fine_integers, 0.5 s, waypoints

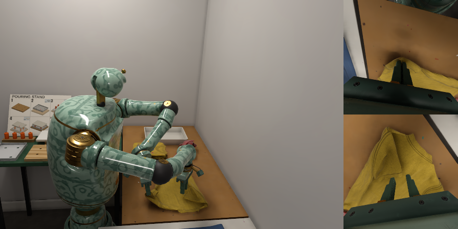R 486 23 64, 2 4 -100, -34 -94 -5, 29. L 315 -35 69, 19 4 -98, -20 98 0, 2. Base. Camera 441 -1140 878, -3 94 -34, 100 6 7
48615,2278,6431,-30494,5309,-229,2897,31502,-3484,6913,-2949,29360,273,236,0,0,0

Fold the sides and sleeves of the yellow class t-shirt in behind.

48937,2117,4618,-30443,5623,-227,2897,31503,-3490,6912,-2930,29363,272,0,3,9,-1
